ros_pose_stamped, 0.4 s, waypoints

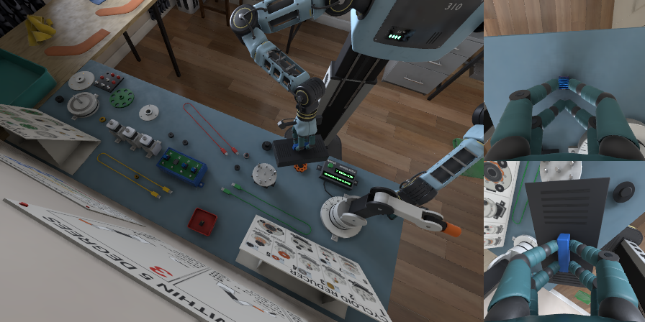R 376 -237 981, 24 16 -96, -92 -29 -28, 9, tips 18 -14 130, 19 12 130, -19 12 130, -19 -13 130. L 509 150 802, 3 10 -99, 94 -33 0, 9, tips 19 11 130, 19 -14 131, -19 -4 131, -19 7 131. Base. Camera 784 -389 1684, -40 -7 -92, -17 98 0
right_pose: {position: {x: 0.3763, y: -0.2374, z: 0.9814}, orientation: {x: -0.801, y: 0.581, z: -0.052, w: 0.134}}
right_gripper: {position: 0.0090}
right_thumb: {thumb_x: 0.0185, thumb_y: -0.0136, thumb_z: 0.1295}
right_index: {index_x: 0.0186, index_y: 0.0116, index_z: 0.1296}
right_middle: {middle_x: -0.0186, middle_y: 0.0118, middle_z: 0.1300}
right_ring: {ring_x: -0.0186, ring_y: -0.0133, ring_z: 0.1302}
left_pose: {position: {x: 0.5093, y: 0.1504, z: 0.8016}, orientation: {x: -0.815, y: -0.577, z: -0.042, w: 0.031}}
left_gripper: {position: 0.0087}
left_thumb: {thumb_x: 0.0186, thumb_y: 0.0113, thumb_z: 0.1304}
left_index: {index_x: 0.0186, index_y: -0.0136, index_z: 0.1307}
left_middle: {middle_x: -0.0186, middle_y: -0.0043, middle_z: 0.1306}
left_ring: {ring_x: -0.0186, ring_y: 0.0066, ring_z: 0.1306}
base: {forward: 0.0000, left: 0.0000, turn_left: 0.000}

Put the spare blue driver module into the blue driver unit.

right_pose: {position: {x: 0.3760, y: -0.2367, z: 0.9820}, orientation: {x: -0.801, y: 0.581, z: -0.052, w: 0.135}}
right_gripper: {position: 0.0000}
right_thumb: {thumb_x: 0.0185, thumb_y: 0.0146, thumb_z: 0.1144}
right_index: {index_x: 0.0186, index_y: -0.0322, index_z: 0.0848}
right_middle: {middle_x: -0.0186, middle_y: -0.0332, middle_z: 0.0871}
right_ring: {ring_x: -0.0186, ring_y: 0.0319, ring_z: 0.0911}
left_pose: {position: {x: 0.5092, y: 0.1502, z: 0.8253}, orientation: {x: -0.813, y: -0.581, z: -0.039, w: 0.025}}
left_gripper: {position: 0.0000}
left_thumb: {thumb_x: 0.0185, thumb_y: -0.0206, thumb_z: 0.1081}
left_index: {index_x: 0.0186, index_y: 0.0323, index_z: 0.0897}
left_middle: {middle_x: -0.0186, middle_y: 0.0387, middle_z: 0.0856}
left_ring: {ring_x: -0.0186, ring_y: -0.0374, ring_z: 0.0866}
base: {forward: -0.0005, left: 0.0006, turn_left: 0.000}
